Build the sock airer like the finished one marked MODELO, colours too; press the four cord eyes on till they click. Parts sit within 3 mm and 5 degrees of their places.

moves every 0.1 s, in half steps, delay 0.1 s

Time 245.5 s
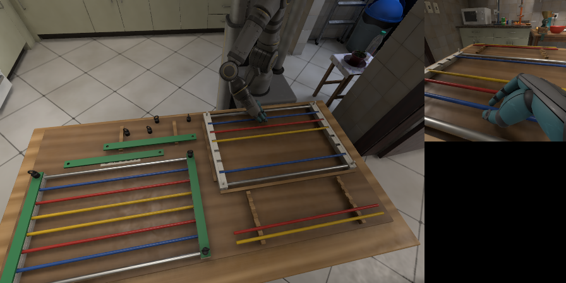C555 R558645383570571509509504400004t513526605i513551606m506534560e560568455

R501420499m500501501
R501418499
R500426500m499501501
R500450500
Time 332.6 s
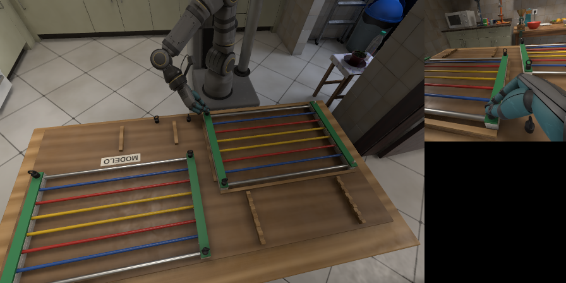C555 R503637383575565508503509400000t512535605i514545606m505537558e515567451

R500506497t500498500i500501500
R500502500t501497500i500503500
R500496500t500494499i499507499m500500501
R499476499t501488499i499515498m500500503
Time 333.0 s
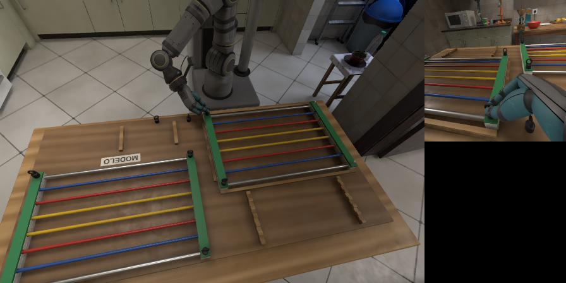C555 R503638383575565508503509400000t512532605i514545606m505537558e515567450

R491458497t501491500i499512498m500500504
R466446490500496500500t500494500i499507499
R435448485501494501500i499501501m500500502
R403464477501494501500
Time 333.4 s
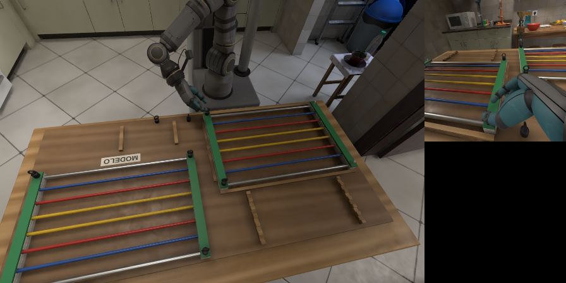C555 R500631382575566509504509400011t513523604i513557604m505536561e516567451

R385482473503492503500
R373494471503492503500i500499500
R372500469503492503500
R372502469501492501500
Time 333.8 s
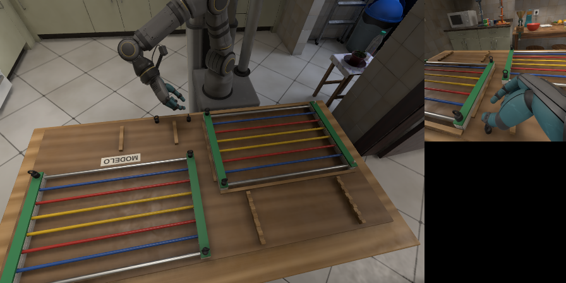C555 R480627378573567514509511401011t512523604i513556605m505536562e505569440

R373506471501492501500
R385524473503492503500
R403546477502494504500
R437562485500494503500
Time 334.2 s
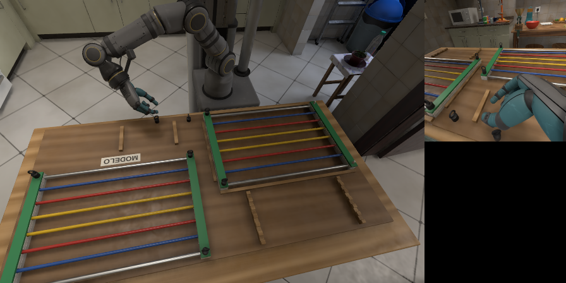C555 R458629374572567518514513402011t512523604i513556605m505536562e489579427

R469564492
R490546496501498501500
hold
hold
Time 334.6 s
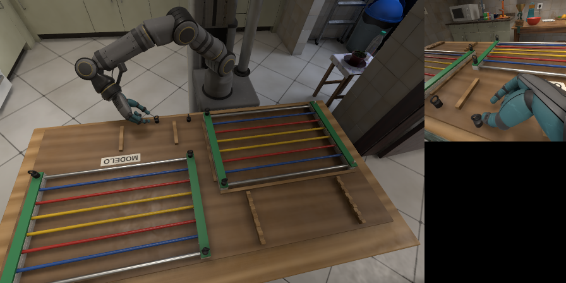C555 R452639372571567520516513402011t512523604i513556605m505536562e481586422

hold
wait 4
R503498500
hold
hold
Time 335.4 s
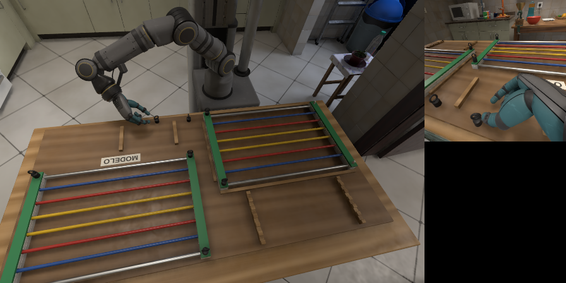C555 R452639372571568520515513402011t512523604i513556605m505536562e481586422

hold
R504506504
R512512511
R520518516
R525522521500502500500
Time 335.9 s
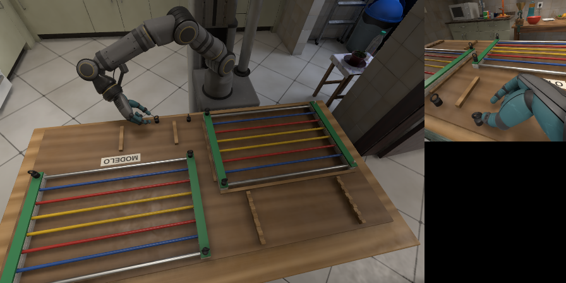C555 R453640373571568520515513402011t512523604i513556605m505536562e481586422

R523520516
R517516514
R510508507
hold
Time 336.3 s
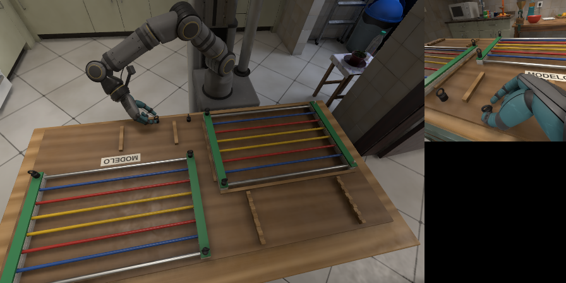C555 R457644376571568519514513402011t512523604i513556605m505536562e484583424

hold
hold
Rt500504500i500495500
hold
Rt500504500i500495500
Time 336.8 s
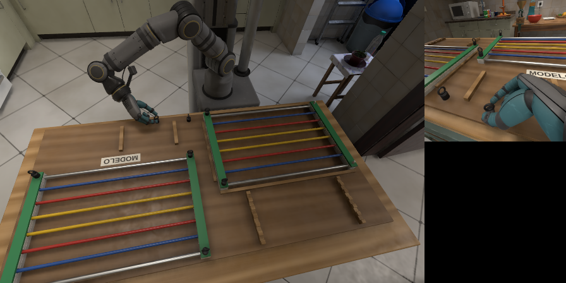C555 R457644377571568520515513402008t512524604i513554605m505536562e484583424

Rt501504500i501495500
Rt500504500i500495500
Ri501495500
Rt500504500i501494500
